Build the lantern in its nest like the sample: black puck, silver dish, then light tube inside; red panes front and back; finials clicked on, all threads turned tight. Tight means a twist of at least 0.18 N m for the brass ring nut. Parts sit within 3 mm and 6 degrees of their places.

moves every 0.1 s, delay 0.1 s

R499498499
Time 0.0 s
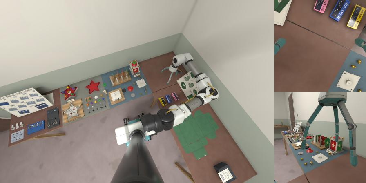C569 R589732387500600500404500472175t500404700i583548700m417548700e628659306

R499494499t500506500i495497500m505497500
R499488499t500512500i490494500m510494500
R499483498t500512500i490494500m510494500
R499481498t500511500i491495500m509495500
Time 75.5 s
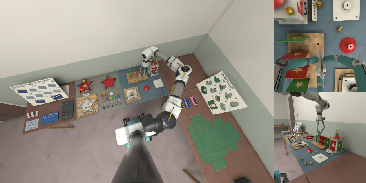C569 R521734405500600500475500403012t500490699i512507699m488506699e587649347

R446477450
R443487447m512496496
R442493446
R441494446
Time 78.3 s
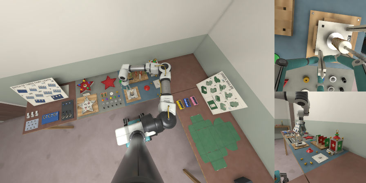C569 R470751359501600497488497401012t500490699i512508699m489507699e555656356

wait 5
R500499499
hold
hold
R500500499
R500502499500501501500
R500504498500502501500
R500506498
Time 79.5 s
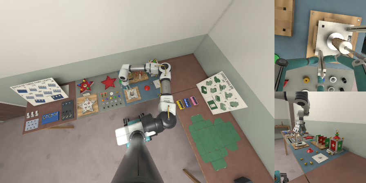C569 R470752359501600497487497401012t500490699i512508699m489507699e555657356

R500506498
R500506499
R500505499
R500505499
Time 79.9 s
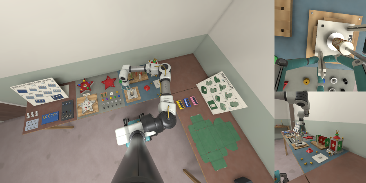C569 R470754359501600497486497401012t500490699i512508699m489507699e555658356

R500505499
R500505499
R500504499
hold
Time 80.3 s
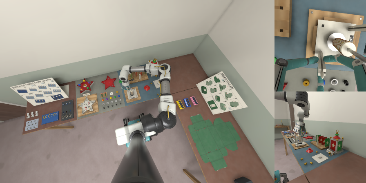C569 R470756359501600497486497401012t500490699i512508699m489507699e555659356

Rt500505499i488494496m512495496
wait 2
Rt500503499i494497498m506498498
Rt500500499i500499500m500501500
Rt500499500i501500500m499501500
Rt500498500i502501500m499501500
Rt500498500i502501500m499501500
Rt500497500i503501500m498501500
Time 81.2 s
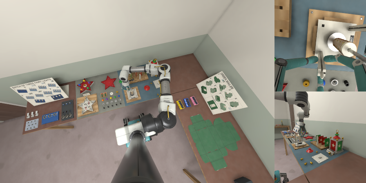C569 R470757359501600497486497401016t500487699i513509699m487508699e555659356

Rt500497500i505502500m497502500
Rm499501500
Ri505502500
hold
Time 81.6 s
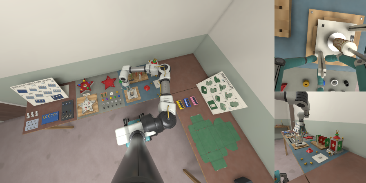C569 R470757359501600497486497401022t500484699i516511699m485510699e555659356

hold
hold
R500488499i502500500
R500475499e505486500
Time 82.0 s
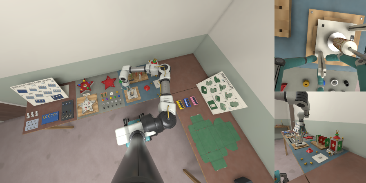C569 R471757359501600497486497401023t500484699i517511699m485510699e555659356

R501457500i502499500e507476500
R504446504500500500500
R515449517500501500500i501499500
R527459531500502500500i501499500
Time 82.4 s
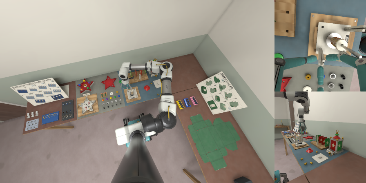C569 R471743360501600497485498401024t500484699i518511699m485510699e557653356

R538476542501503500500t500498500i499499500
R543489549501503500500i498499500m499500500
R546499551501503500500t500498500
R546503553501503500500
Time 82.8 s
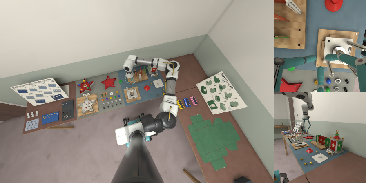C569 R484736375500600498482498402024t500482699i517510699m485510699e567649355

R546504553502503500500
R546504552502503500500
R544505550502503500500
R540507545501503500500e513504495
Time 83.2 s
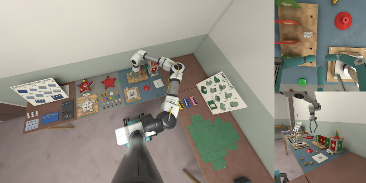C569 R499737393500600499479499402024t500482699i517509699m484510699e576650352

R529513532
R517517519501501500500
R506514507
hold
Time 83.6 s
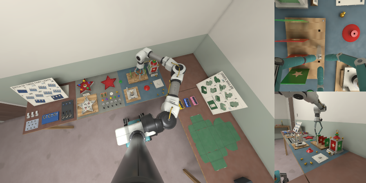C569 R508742404499600499477499403024t500482699i517509699m484510699e578652350

hold
R499499499
R499499499
hold
R499504499500501500500
R500514499
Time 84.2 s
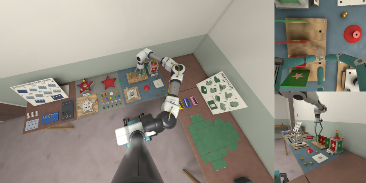C569 R509743404500600500477500403024t500482699i517509699m484510699e578653351

R500524499501502499500
R500530500
R499531499
R500529499
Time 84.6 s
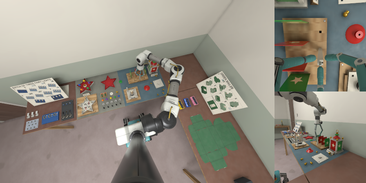C569 R509750404500600500475500403024t500482699i517509699m484510699e577656351

R500522498
hold
hold
hold
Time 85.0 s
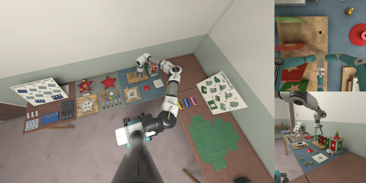C569 R509758404500600500475501403024t500482699i517509699m484510699e576660351

R499499499
hold
Rt500502500i499499500m502499500
Rt500504500i497498500m504498500
hold
Rt500504500i497498500m503498500
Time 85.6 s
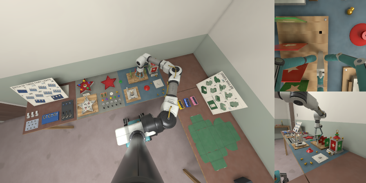C569 R509759405500600501475501403021t500484699i515509699m486509699e576660351

Rt500504500i497498500m503497500
Rt500504500i497498500m504497500
Rt500501499i498499499m502499499
Rt500505498i493496497m507496497
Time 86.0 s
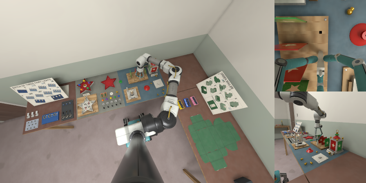C569 R509759405500600501475501403015t500487700i513507699m488507700e576660351

Rt500508496i489494495m511494495
Rt500508497
hold
Rt500507498i491493497m509495497
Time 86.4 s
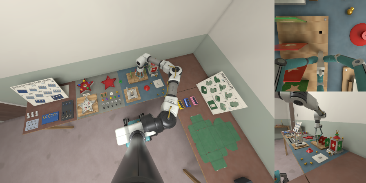C569 R509759405500600501475501403012t500488698i512507698m490506699e576660351

hold
hold
hold
hold
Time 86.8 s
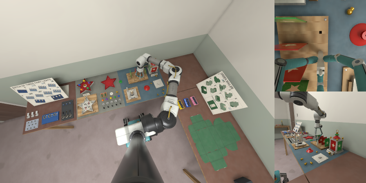C569 R509759405500600501475501403012t500488698i512507699m490506699e576660351

R499498498
hold
hold
R499498499
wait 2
R499488498i490492496m509496497
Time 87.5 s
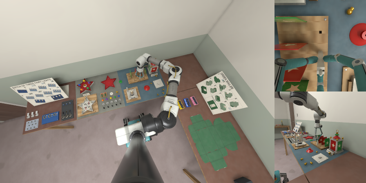C569 R509759404500600501475501403012t500488698i512507699m490506699e576660351

R498477496
R493469484
R487469469
R480476452
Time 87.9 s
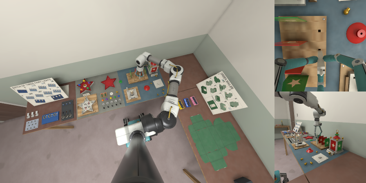C569 R508752402500600501475501403012t500488698i513506699m491506699e577657351

R475484442e506489498
R472489437e503491499
R471492436499500500500e497494501
R472494438e495498502
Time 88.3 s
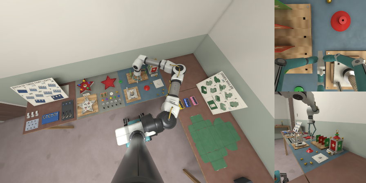C569 R499747383500600501475501403012t500488698i513506699m491506699e579653350

R475499443e492499503
R482508458
R489514474
R495513488
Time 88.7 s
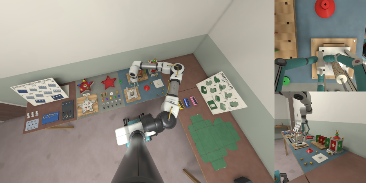C569 R492747367500600501475501403012t500488698i513506699m491506699e577652352

R498507495
Rm507495497
hold
hold
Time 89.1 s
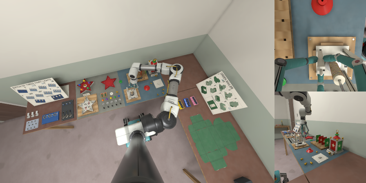C569 R491750365500600500475500403012t500488698i513506699m491506699e576654352

R500500499
R500503498500501500500
R501505498500502500500
R501505498500502500500
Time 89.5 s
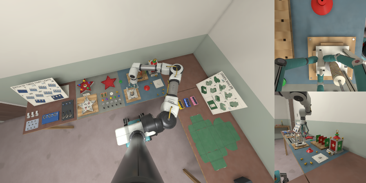C569 R492751365500600500474500403012t500488698i513506699m491506699e576654352

R501505498500502500500
R500505498
R499506498
R499506499
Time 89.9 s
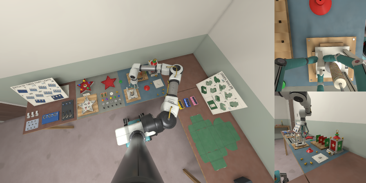C569 R492753364500600500472500404012t500488698i513506699m491506699e576656352

R498506499t501507498i489492495m507495497
R497505500500500498500
R496505500
R496505500499500497500
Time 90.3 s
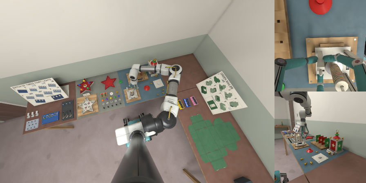C569 R491756364501600500472500404012t500488699i512506698m490505699e575657352

R497504500
R498502499500500498500
hold
Ri490493496m506497498
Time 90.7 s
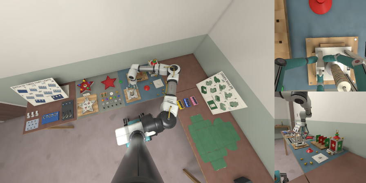C569 R491757365503600499472500404012t500488699i512506698m490505698e572658353

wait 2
Rt500504499i495496498m503498499
Rt500499500i500499500m500499500
Ri501500500m499500500
Rt500498500i501501500m499501500
Rt500498500i501501500m498501500
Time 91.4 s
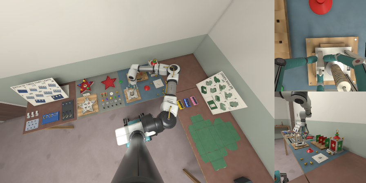C569 R491757365504600499472501404015t500486699i514506699m489506699e572657353

Rt500498500i502501500m498502500
Rm498501500
Rt500498500i501501500m497502500
Rm497502500
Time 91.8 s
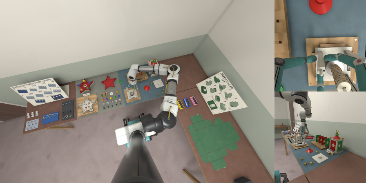C569 R491757365504600499472500404019t500484699i516508699m487507699e572658353

Rt500498501i500501501
Rm498501501
hold
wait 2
R500488499
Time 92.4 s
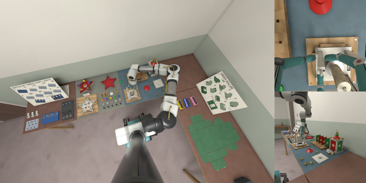C569 R491757365504600499472500404025t500481700i516509700m483510700e572658353

R500476500
R502461505500503500500
R506454513500506500500
R516464529500514500500
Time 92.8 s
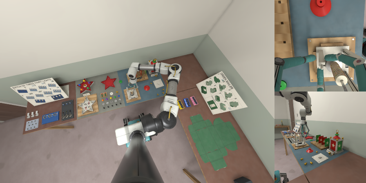C569 R492749366504600499471501404025t500481700i516509700m483510700e573655353

R525479545500520501500
R531492556501525501500
R533497560501527501500e513499495
R533498561501528500500
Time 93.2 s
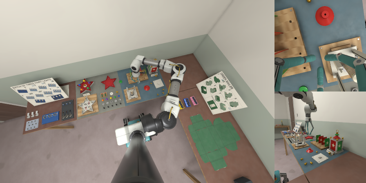C569 R500742381502600499449500414025t500481700i516509700m483510700e579651351

R533498561501528500500
R533499561502528500500
R533499561502528501500
R533499561502528501500
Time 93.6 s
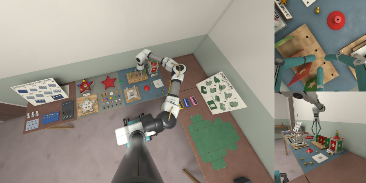C569 R511742402502600499424500435025t500481700i516509700m483510700e580652350

R532499560501527501500
R530500558501526500500
R528503552501524500500
R520511537502517500500
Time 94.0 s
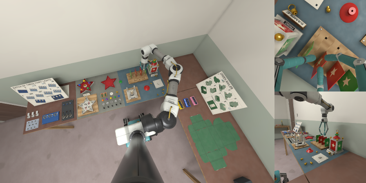C569 R521743423500600498408499462025t500481700i516509700m483510700e574655352

R512516521502510500500
R505513508
hold
R500501500
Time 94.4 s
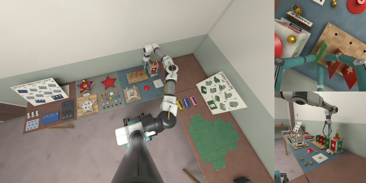C569 R526748431500600499404499474025t500481700i516509700m483510700e568658353

hold
hold
hold
R499507497m501500500
R499515497
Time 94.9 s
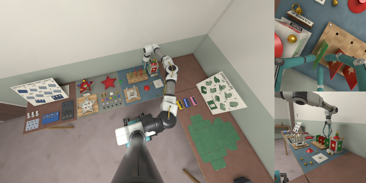C569 R526748431500600500404500474025t500481700i516509700m483510700e568659353

R499521497
R499520498
R499513499
R499506498
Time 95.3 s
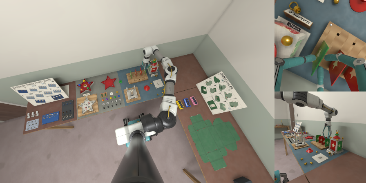C569 R526754431500600500404500473024t500481700i516509700m484510700e568662353

hold
hold
hold
Rt500504500i497498500m503498500
Rt500506500i495497500m505497500
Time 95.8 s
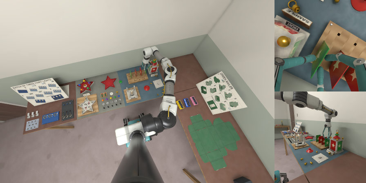C569 R526756431500600500404500473024t500481700i516509700m484510700e567663353

Rt500506500i495497500
Rt500506500i495497500m505497500
Rt500506500i495497500m505497500
Rt500506500i495497500m505497500
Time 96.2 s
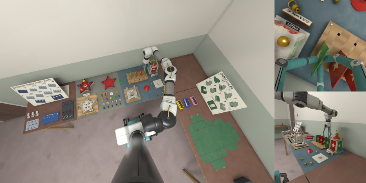C569 R526756431500600500404500473011t500489700i510506700m489506700e567663353

Rt500502500i495497500m505497500
Ri499500499m505497499
Rt500506497i494496497m505496497
Rt500515494i486491493m512492493
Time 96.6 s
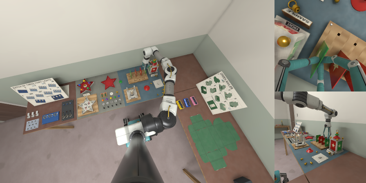C569 R526756431500600500404500473003t500491701i506504700m494504700e567663353

Rt500521491i478486489m520487489
Rt500521491i477485488m522485488
Rt500520492m521485489
Ri479484488
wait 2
R499486498
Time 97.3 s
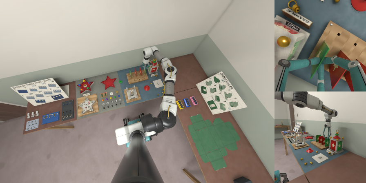C569 R526756431500600500404500473000t500494699i504504699m496504699e567663353

R499472498
R498453497500498500500
R497441494500496499500
R493433487500489499500
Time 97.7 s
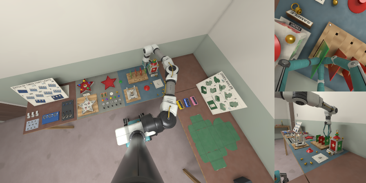C569 R525747430500600500404500472000t500494699i504504699m496504699e569659353

R487433480500480499500i479483488m520484489
R482443471500471499500
R478457465500464499500
R476473461499461499500e511484495
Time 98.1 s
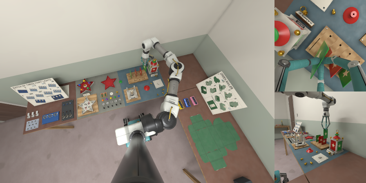C569 R521726424501600501413501450000t500494699i504503699m496504699e574648352

R475483460499459499500
R475489460499459499500
R475492460499459499500i480483489
R475492460499459499500
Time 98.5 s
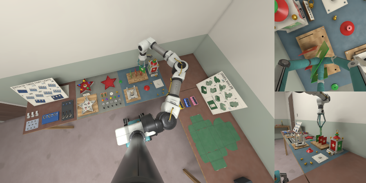C569 R513720411502600501446502416000t500494699i504503699m496504699e578643350

R474493460498458499500
R474492460498458499500m519483489
R474492460498459499500
R474492461499459499500
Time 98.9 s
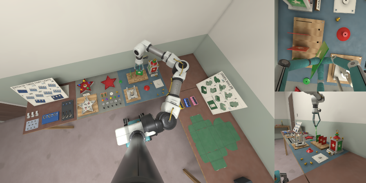C569 R505717398503600501492501400000t500494699i504503699m496503699e578642350

R475492461499459499500
R475492460498459499500i481482489
R475492460498459499500e492494502
R474493460498459499500
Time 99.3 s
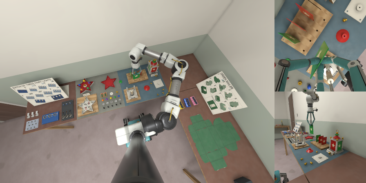C569 R497715385504600501540499408000t500493699i504503699m496503699e577641351

R474493461498458499500
R474493460498459499500
R475492461498459499500
R475492460498459499500
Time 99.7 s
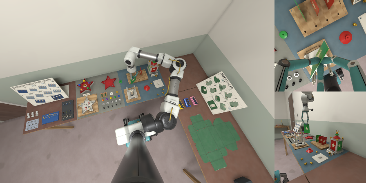C569 R488713372504600501578497438000t500493699i504503699m496503699e572639352

R475492461498459499500
R475493460498459499500
R475493460498459498500i481482489m518483490
R475494462497460498500
